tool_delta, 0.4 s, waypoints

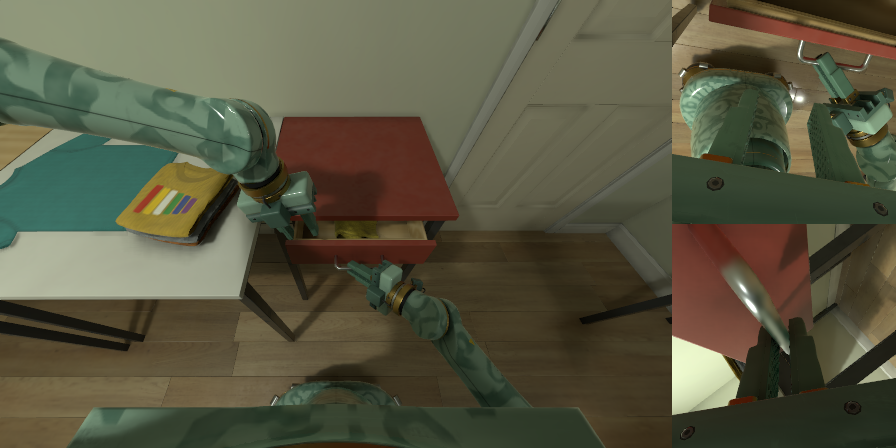R 43 526 233, -70 33 64, 1 89 -45, 10. L -66 358 237, 25 97 0, 97 -25 1, 40. Base. Head 0 55. Camera 1227, 0 82 58, 100 0 0

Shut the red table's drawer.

R541470542501501500490 L501500500500500500500 B500500500 E499501
